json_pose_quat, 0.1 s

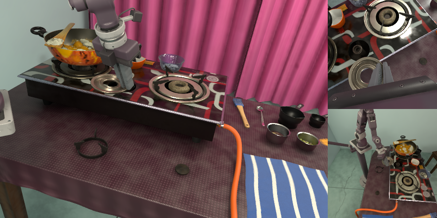R 476 31 194, 34 16 -93, 48 -88 2, 7. Camera 193 -589 535, 48 71 -52, 86 -50 11
{"arm": {"position": [0.476, 0.031, 0.194], "rotation": [0.038, -0.951, -0.243, -0.190], "gripper": 0.007}}

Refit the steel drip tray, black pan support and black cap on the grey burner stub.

{"arm": {"position": [0.482, 0.039, 0.193], "rotation": [0.039, -0.951, -0.242, -0.190]}}
